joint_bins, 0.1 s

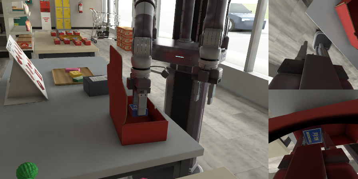R joints -32 58 15 58 0 48 72, 508 90 105, 1 0 -100, -64 -77 -1, 57. L joints 16 18 29 116 -1 16 -15, 350 272 141, 0 0 -100, 1 -100 0, 40. Torso joints 759. Base. Camera 1186 529 472, -78 -53 -34, -58 82 4

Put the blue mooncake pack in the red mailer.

128 137 128 123 128 124 128 148 128 128 128 128 128 128 128 109 128 128 128 128
